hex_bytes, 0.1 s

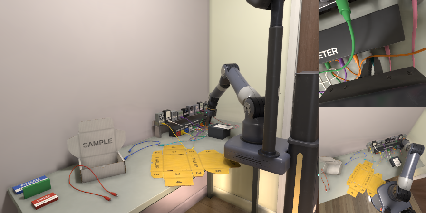R 368 519 1768, -17 97 16, 71 0 71, 10. Base. Camera 549, -1 20 98, 100 4 0

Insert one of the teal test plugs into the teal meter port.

82380080A800800800FFF800800800
